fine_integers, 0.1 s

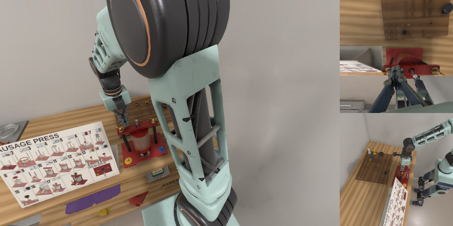R 447 161 250, 1 1 -100, 26 -97 0, 0. Base. Camera -3 106 709, 67 -25 -70, -36 -93 0
44668,16100,24956,-31112,-4045,-236,0,0,0,0

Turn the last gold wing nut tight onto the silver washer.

42328,16243,24952,-31142,-4050,-179,0,-3,10,0
